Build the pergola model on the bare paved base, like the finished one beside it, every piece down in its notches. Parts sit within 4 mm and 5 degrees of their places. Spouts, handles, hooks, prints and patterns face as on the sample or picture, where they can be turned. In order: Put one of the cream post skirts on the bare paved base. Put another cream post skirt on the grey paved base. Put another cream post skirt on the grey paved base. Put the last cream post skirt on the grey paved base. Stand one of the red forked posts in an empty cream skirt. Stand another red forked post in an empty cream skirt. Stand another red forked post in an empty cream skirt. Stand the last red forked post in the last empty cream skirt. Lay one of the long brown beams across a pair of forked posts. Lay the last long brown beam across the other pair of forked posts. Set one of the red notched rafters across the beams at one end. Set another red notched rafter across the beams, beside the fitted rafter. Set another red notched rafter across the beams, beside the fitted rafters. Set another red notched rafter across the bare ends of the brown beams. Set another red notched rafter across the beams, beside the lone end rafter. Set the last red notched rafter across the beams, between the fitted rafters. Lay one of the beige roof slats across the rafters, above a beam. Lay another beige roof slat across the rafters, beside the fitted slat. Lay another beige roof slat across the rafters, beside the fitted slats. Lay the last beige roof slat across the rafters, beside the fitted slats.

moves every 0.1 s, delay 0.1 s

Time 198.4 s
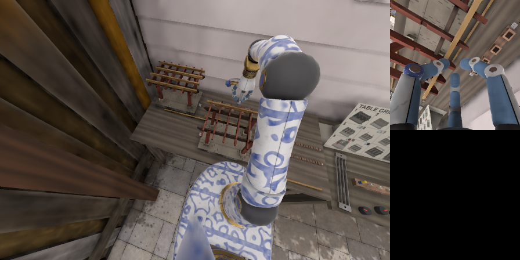C561 R557637371498599489530511595022t500481647i516509646m484509646e543546301

R511536534497500501500
R510543532497500501500
R509546530498500502500
R507549526498500502500
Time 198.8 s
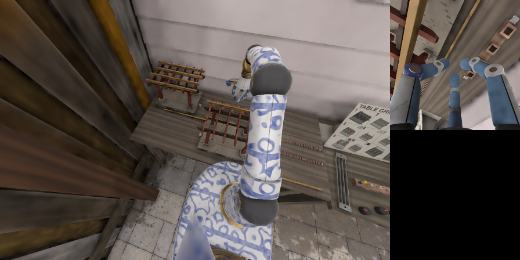C561 R561652384496599484530516594022t500481647i516509646m484509646e547562317

R505552521498500501500
R501554514498500501500
R498555507498500501500
R497551497499500501500
